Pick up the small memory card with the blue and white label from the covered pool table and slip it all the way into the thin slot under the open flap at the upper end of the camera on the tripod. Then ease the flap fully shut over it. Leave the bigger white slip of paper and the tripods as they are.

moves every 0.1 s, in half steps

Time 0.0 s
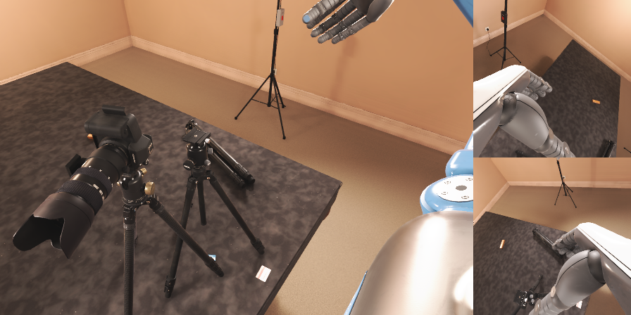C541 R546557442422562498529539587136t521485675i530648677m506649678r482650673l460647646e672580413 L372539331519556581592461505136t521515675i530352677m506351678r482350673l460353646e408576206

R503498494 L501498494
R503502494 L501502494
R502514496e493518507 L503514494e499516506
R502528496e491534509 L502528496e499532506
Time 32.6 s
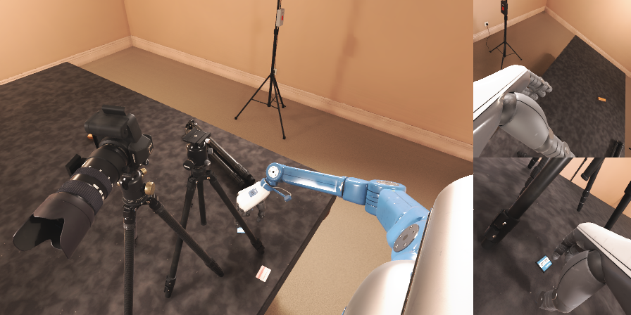C541 R516784469496600496406495467049t522519676i521617678m509562605r486557594l469555585e626690420 L372569331519556581592461505136t521515675i530352677m506351678r482350673l460353646e408606206

R493498473502526498500t500509488i500489491
R493496475502526498500t500508484i500490485
R493498473502526498500t500503491i502491482
R493496475502526498500t501503492i501497491
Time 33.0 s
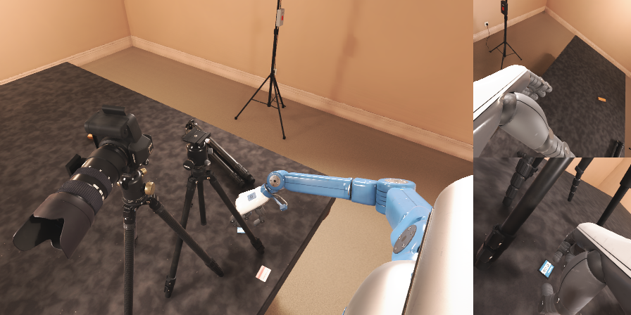C541 R515784465498600498401497485033t522529661i522604663m509562605r486557594l469555585e634687420 L372569331519556581592461505136t521515675i530352677m506351678r482350673l460353646e408606206

R493500473502524496500t501504493i501497493
R490502477504522498500t501504495
R490508481502518498500t501502497
R492512485502510498500
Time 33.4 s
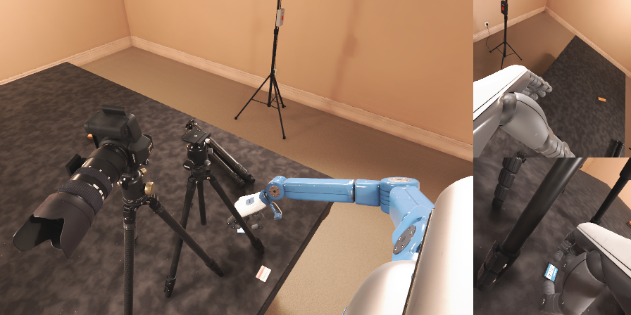C541 R513786460500600499400500503027t524532655i523601656m509562605r486557594l469555585e636685420 L372569331519556581592461505136t521515675i530352677m506351678r482350673l460353646e408606206

R491512493502504500500
R496508498
R500502498
Rt499500500
hold
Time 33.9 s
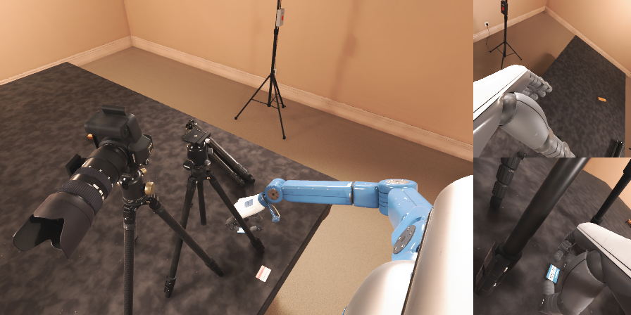C541 R512787460500600500400500504027t524532655i523601656m509562605r486557594l469555585e635687419 L372569331519556581592461505136t521515675i530352677m506351678r482350673l460353646e408606206

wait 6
R500498498
hold
R500498498
hold
hold
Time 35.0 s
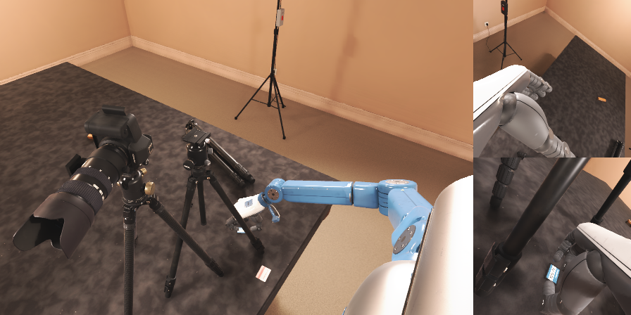C541 R512788460500600500400500503028t523532655i523601656m509562605r486557594l469555585e635687419 L372569331519556581592461505136t521515675i530352677m506351678r482350673l460353646e408606206

R500498498
R496504502
R489512505
R485518506500502500500
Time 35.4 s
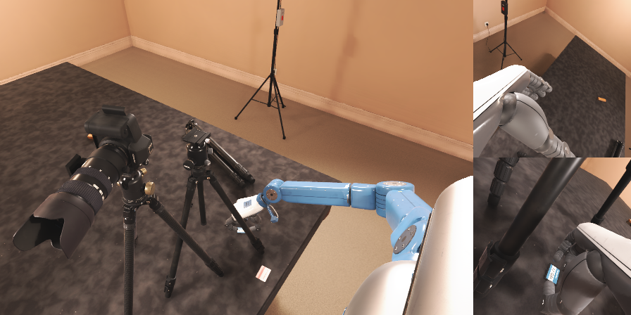C541 R511789461500600500400500503028t523532655i523601656m509562605r486557594l469555585e633689419 L372569331519556581592461505136t521515675i530352677m506351678r482350673l460353646e408606206

R485518506
R489518505
R494518501
R498514500
